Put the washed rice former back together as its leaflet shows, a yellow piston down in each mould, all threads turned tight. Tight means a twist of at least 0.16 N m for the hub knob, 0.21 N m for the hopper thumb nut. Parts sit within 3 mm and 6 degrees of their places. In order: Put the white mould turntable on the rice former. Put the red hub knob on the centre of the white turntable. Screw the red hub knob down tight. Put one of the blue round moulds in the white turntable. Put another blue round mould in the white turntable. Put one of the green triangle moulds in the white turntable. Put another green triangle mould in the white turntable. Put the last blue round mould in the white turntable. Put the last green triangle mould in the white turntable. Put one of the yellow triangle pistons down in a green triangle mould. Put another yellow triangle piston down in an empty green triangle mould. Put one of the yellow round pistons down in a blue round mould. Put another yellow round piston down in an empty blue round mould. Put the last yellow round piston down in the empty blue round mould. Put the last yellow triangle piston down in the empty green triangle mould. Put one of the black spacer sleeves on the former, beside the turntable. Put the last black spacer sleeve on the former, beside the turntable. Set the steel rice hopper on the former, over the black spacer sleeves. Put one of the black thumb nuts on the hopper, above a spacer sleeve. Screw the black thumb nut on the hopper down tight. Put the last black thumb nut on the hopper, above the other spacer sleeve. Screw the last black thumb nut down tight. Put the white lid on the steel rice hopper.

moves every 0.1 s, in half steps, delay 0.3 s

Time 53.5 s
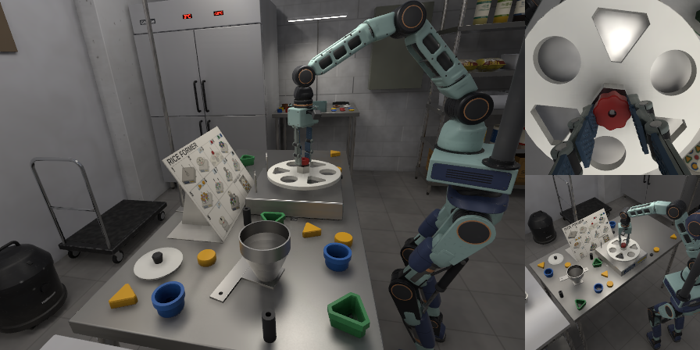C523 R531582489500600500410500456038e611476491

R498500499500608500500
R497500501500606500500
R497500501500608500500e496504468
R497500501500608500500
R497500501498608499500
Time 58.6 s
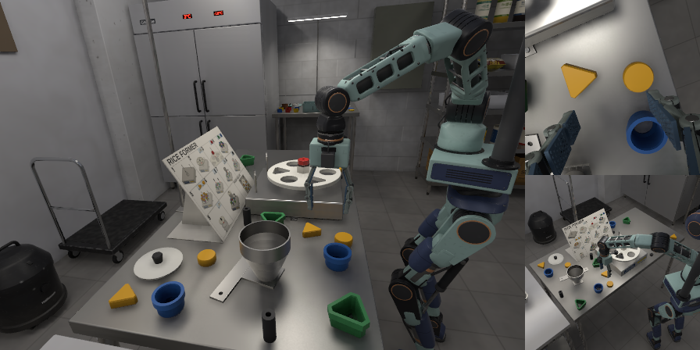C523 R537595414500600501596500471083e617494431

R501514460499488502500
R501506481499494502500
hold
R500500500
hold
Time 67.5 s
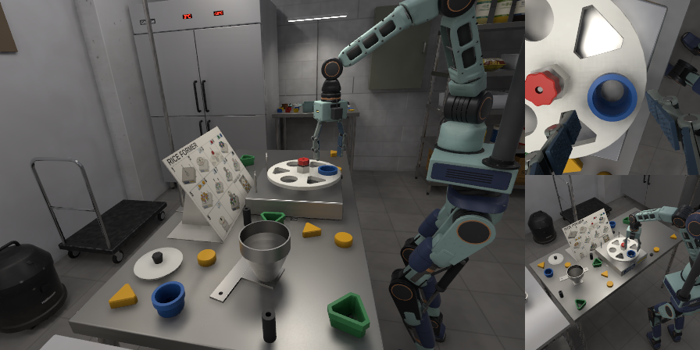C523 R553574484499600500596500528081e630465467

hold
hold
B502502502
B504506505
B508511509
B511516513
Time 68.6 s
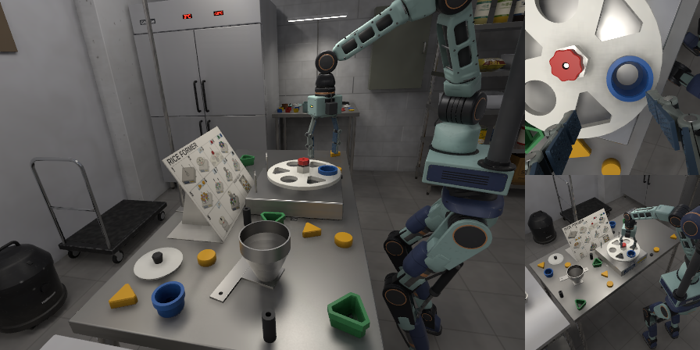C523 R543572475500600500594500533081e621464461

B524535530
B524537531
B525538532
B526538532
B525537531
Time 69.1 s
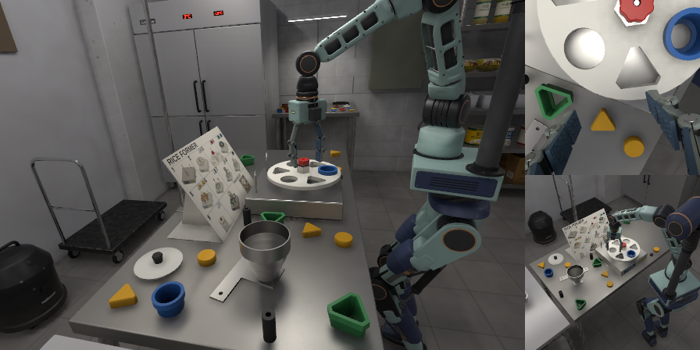C523 R525572453500600500590500543081e603464448

B524537531
B524536531
B523534529
B522532528
B520529525
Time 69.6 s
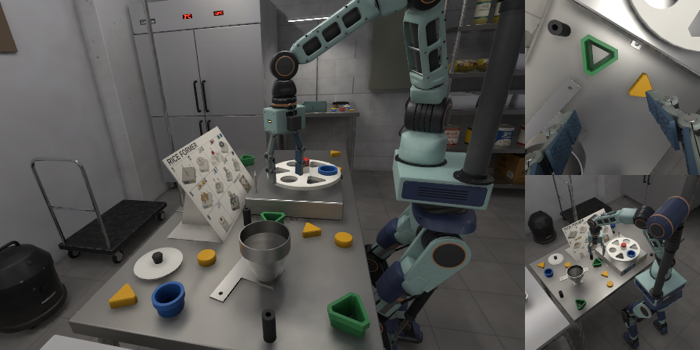C523 R506572426500600500585500553081e584464430

B518527522
B515523519
B512518516
B510513512
B507509508
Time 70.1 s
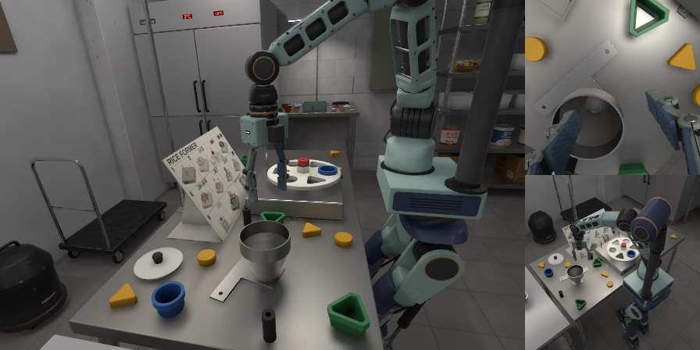C523 R494572403500600500579500561081e571464415

B504505504
hold
hold
hold
hold
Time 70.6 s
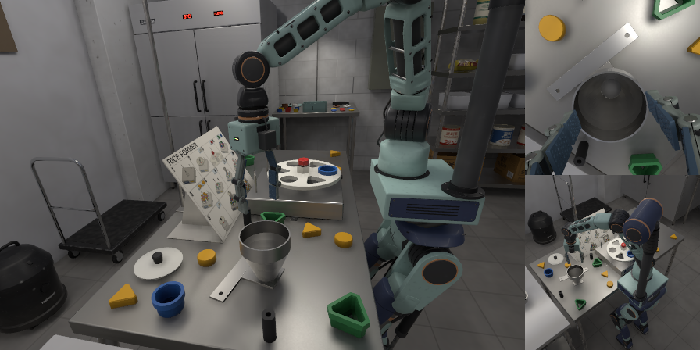C523 R490572395500600500577500564081e568464411

hold
R494498498500498500500
R484498491502496501500
R464506482502490501500
R445518471503486502503
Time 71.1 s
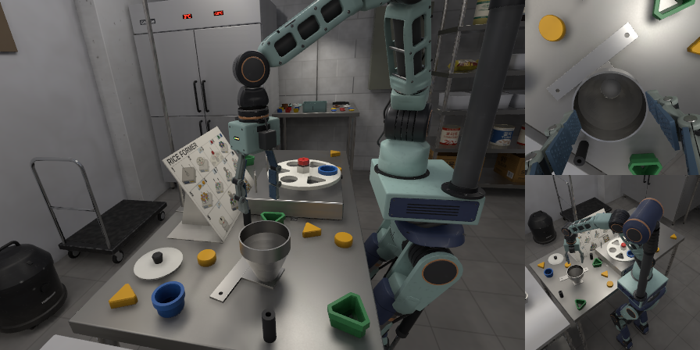C523 R490572395500600500577500564081e568465411

R428530467504482505500
R424538462504480505500
R420542461504480505500
R418546460503478507500
R420546461503478507500
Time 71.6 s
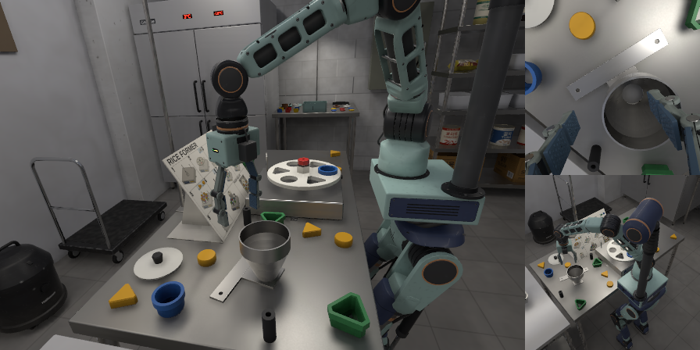C523 R474577387497600503567499574084e556474402

R421548462503480507500
R424550462502480508500
R424552462500480507500
R426550463500480507500
R430546468501482506500
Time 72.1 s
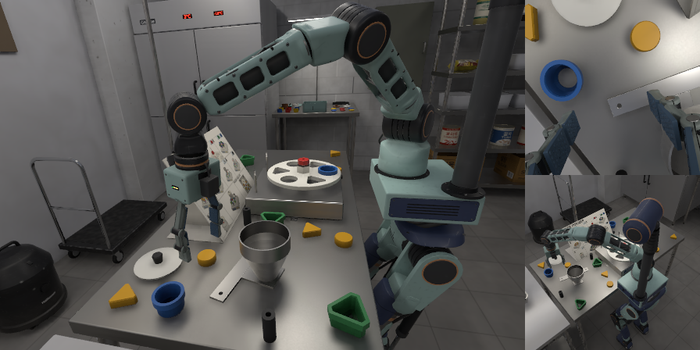C523 R451592376492599506550499587084e539493395

R447534475501486506500
R465522483499492504500
R484508491499496504500
R495502497
hold
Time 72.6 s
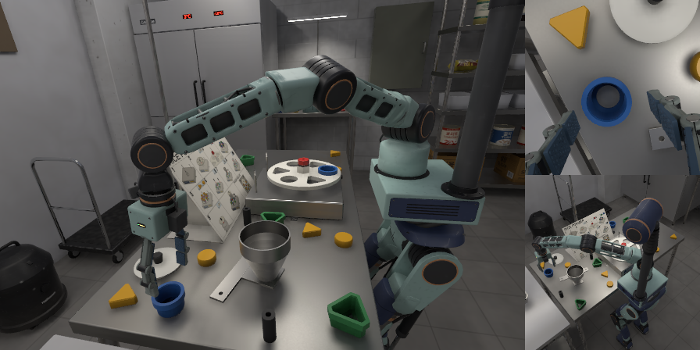C523 R437601369488599506539499592084e527514395

hold
R500510500
R501522498
R504538498
R504544498
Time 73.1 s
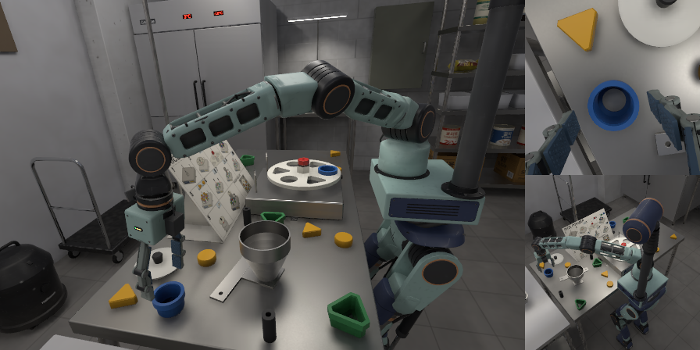C523 R437602369487599506538500592084e527514394

R501534498
R501520498
R500510500
hold
hold
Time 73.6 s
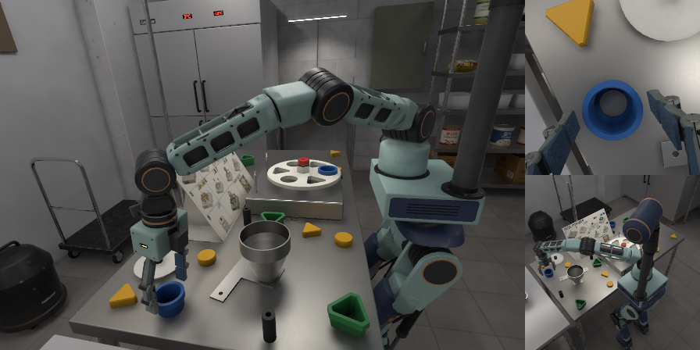C523 R437611368487599506538500592084e526518393

R500498500500500500460
R500500500500500500460
R500500500500500500460
R500500500500500500460
R500500500500500500490
R500500500500500500490
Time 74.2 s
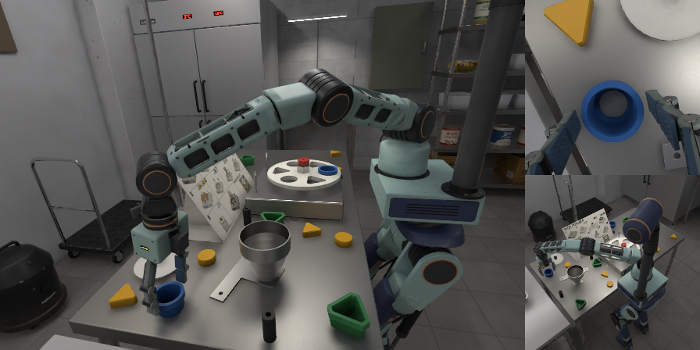C523 R437612368487599506538500592071e526518393

R500500500500500500490
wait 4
R500488500
R502474504
R513462516
R526456533
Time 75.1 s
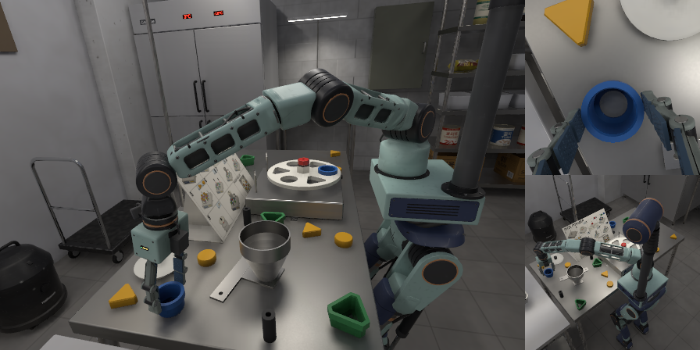C523 R437611368487599506538500592070e526517393

R541456553e540414509
R554464569e547410513
R561472577e547414523
R562474579501498498500e546420529
R562472582e544428535
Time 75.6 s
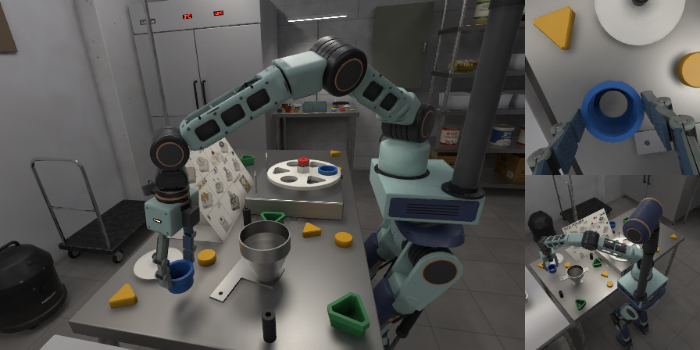C523 R446600379486599505538501593070e535498396

R563472581e544434538
R563474581e543440540
R562474582e545444541
R562474582e544448542
R562474579e544452545
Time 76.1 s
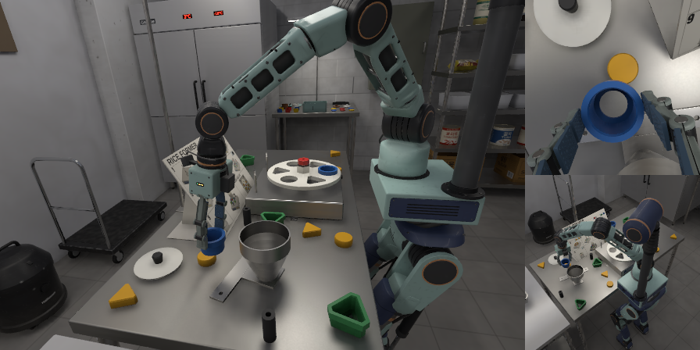C523 R463593401486599505537501593070e547478406

R559476580501500498500e544458545
R561478581501498498500e546462546
R563480581
R562482582
R562484582
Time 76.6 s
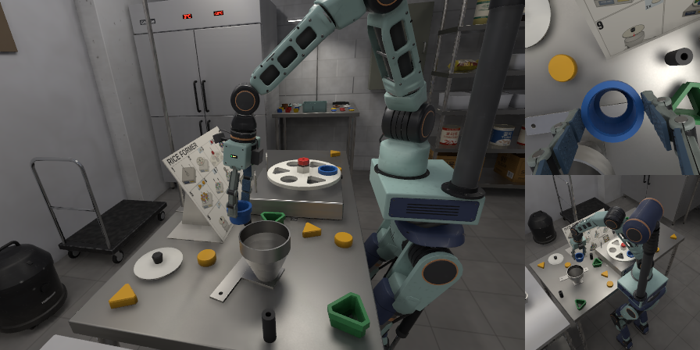C523 R479586423486599505536501593070e560465419

R562484582
R562484579
R562486579501500498500
R564488583501498498500
R562490582
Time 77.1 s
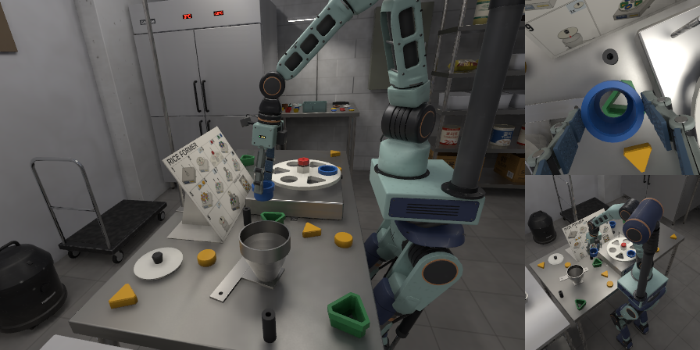C523 R498581447486599505536501593070e574457433

R558494577
R555498572
R541500557
R525500537
R511500515
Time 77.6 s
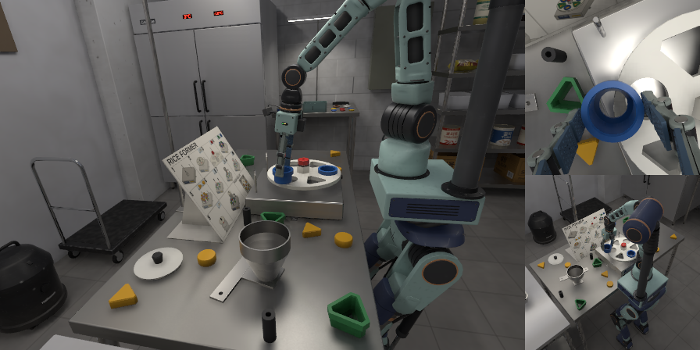C523 R513579467486599504535501594070e588454444

hold
R500500500
hold
R499500502
R498502503
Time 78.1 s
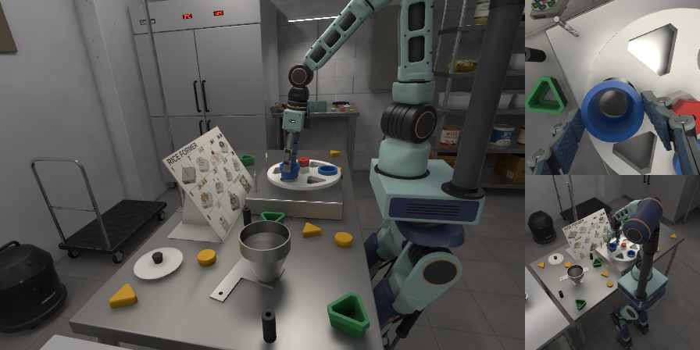C523 R517579472487599505535500594070e590454445

R497504505
R495508507
R498512506
R499516504
R502516501
R500512500
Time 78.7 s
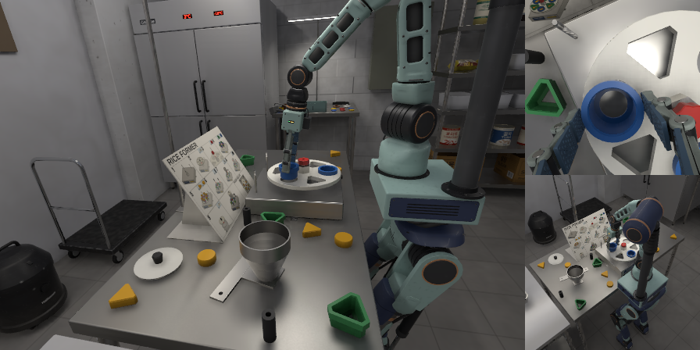C523 R516581473487599505535500594070e587454444

R500506500
R500502500
R500502500
hold
hold
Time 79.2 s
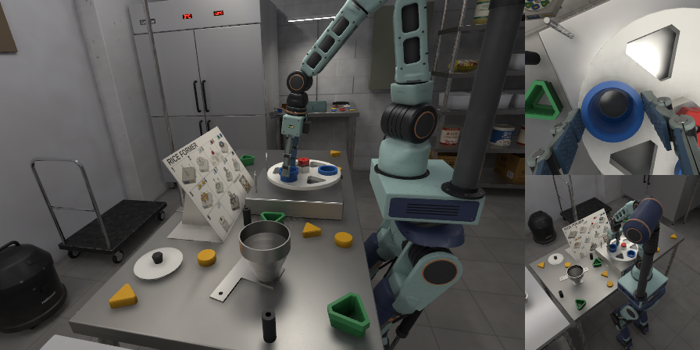C523 R516584473487599505535500594070e584455443

R500504500
R500510500
R500518500
R500522500
R500520500
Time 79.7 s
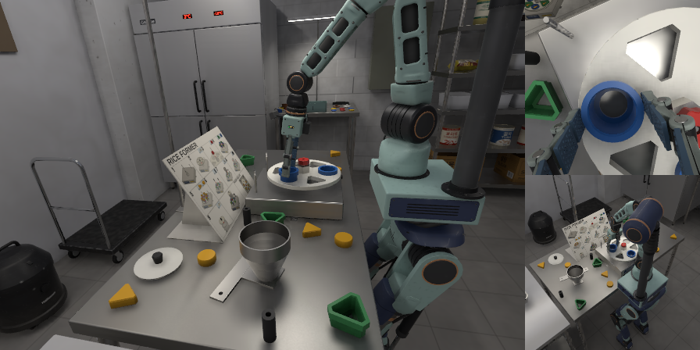C523 R516585473487599505535500594070e583455442

R500514500
R500506500
R500502500
hold
hold
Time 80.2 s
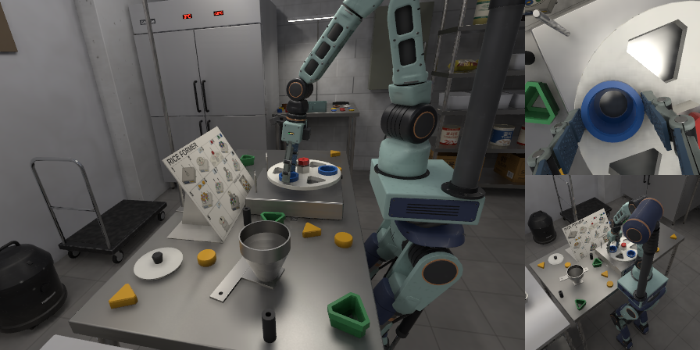C523 R516589473487599505535500594070e578456441

R500502500500500500510
hold
hold
hold
hold
hold
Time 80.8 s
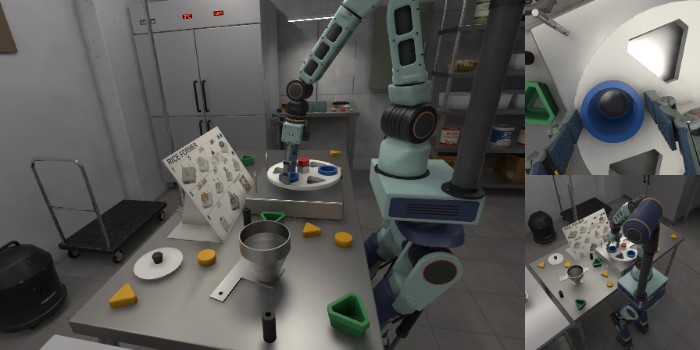C523 R516590473487599505535500593080e578456441

R500486500
R500470500
R498452496500498500500
R494446488499498497503
R481460467498496496500
R471486443497492493503
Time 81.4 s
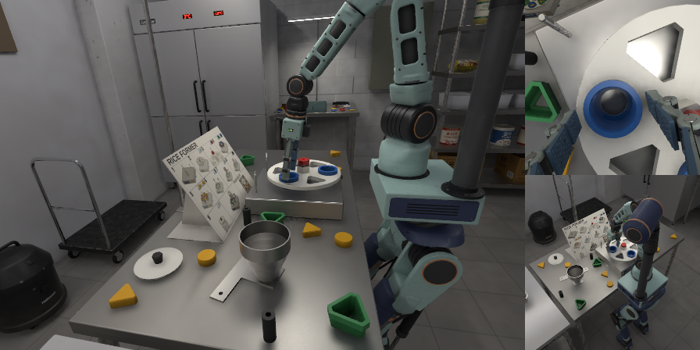C523 R516584473487599505535500594080e584455443

R459512423497490491500
R454530415497488491500e426516449
R455548418497490491500e419522441
R460560424498490492500
R467572438497492493500
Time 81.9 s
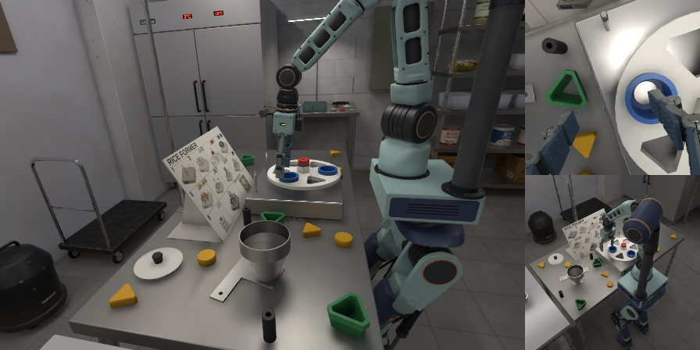C523 R508582457493600502528500596086e578456437

R473574452496492495500
R481562467
R489540480497498501500
R497518491
hold
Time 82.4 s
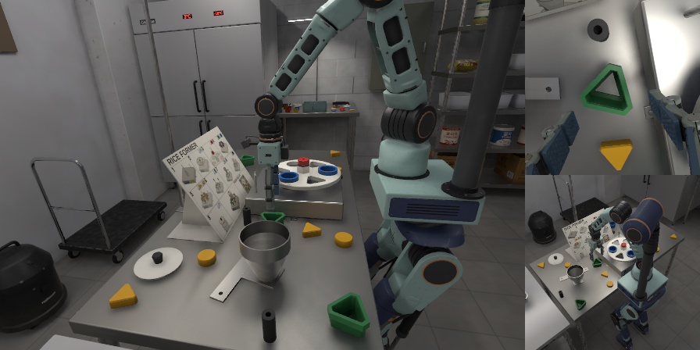C523 R499600441501600501521499598086e557465425

R500500500
R499500502500500500500
hold
hold
R500510500
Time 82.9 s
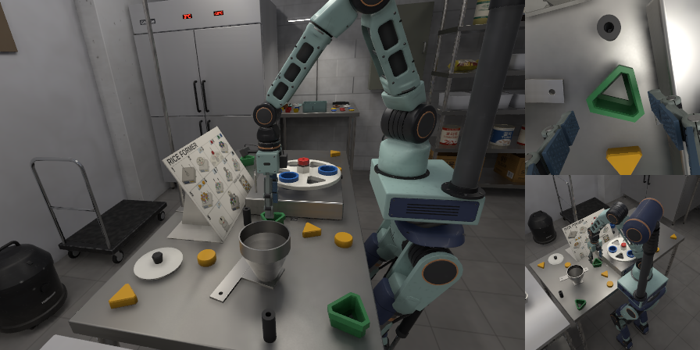C523 R499602440500600500521500598086e555466425

R499522502500498500500
R498536503
R498542503500498500500
R499534502
R499522502
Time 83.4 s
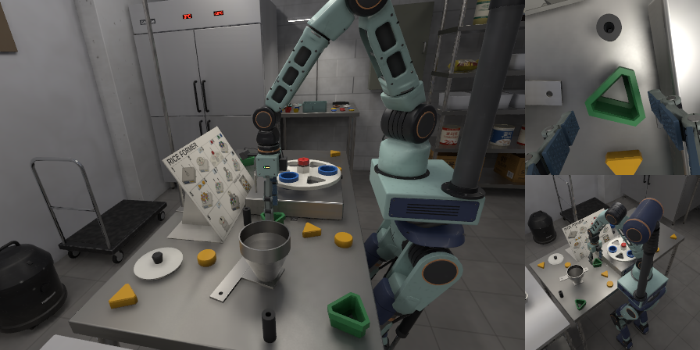C523 R498606440500600500520500598086e551468425

hold
R500502500
hold
R500500500500500500460
R500500500500500500460
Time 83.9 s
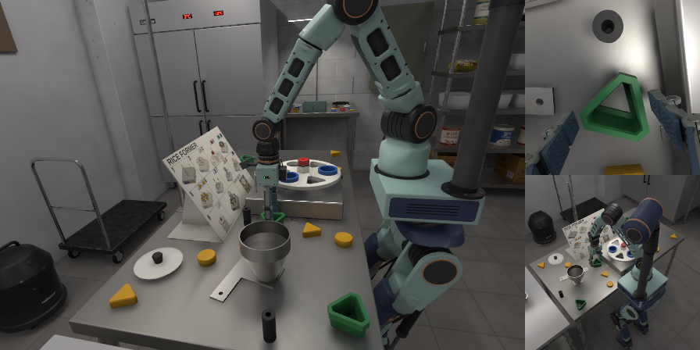C523 R498612441500600500519500598086e547471425

R500500500500500500460
R500500500500500500460
R500500500500500500490
R500500500500500500490
R500500500500500500490
hold
